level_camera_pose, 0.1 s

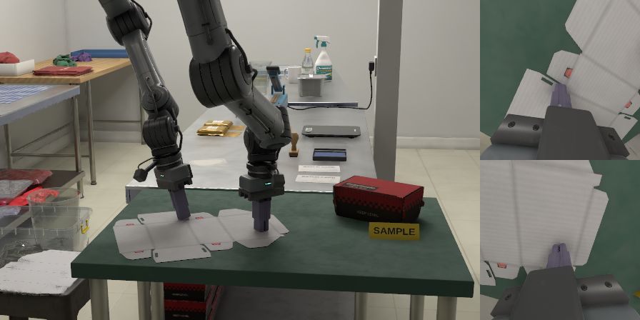R 44 537 1521, -1 100 2, 84 0 54, 3. L -144 534 1604, 24 97 -1, 54 -14 -83, 0. Base. Camera 551, 0 24 97, 100 1 0
R511634630499600502584500554003 L464633651524597499554486417000 B500500500

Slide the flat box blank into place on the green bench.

R511634630499600501584500555006 L464634651524597499554486417000
